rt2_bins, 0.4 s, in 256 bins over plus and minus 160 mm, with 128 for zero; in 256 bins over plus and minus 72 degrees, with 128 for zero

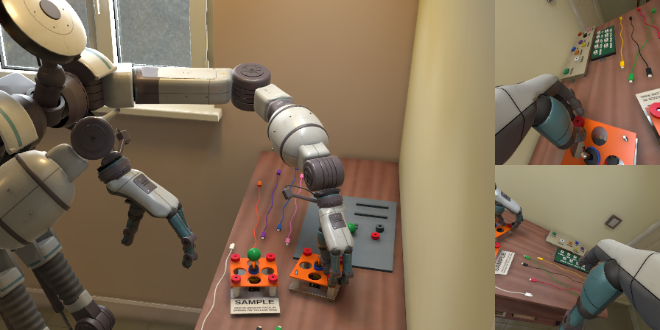R 618 -331 319, 0 0 -100, 100 0 0, 119, tips 21 -14 152, 30 130 154, 6 130 155. L 876 52 75, 0 0 -100, -70 71 0, 23, tips 21 -37 153, 34 -81 155, 9 -79 154. Base. Camera 1216 -1279 1059, -35 82 -45, 92 40 1

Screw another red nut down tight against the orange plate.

0 128 128 128 128 128 128 0 128 128 128 128 128 128 128 128 128 127 127 127 128 129 174 198 128 128 128 128 128 128 128 128 128 128 128 128
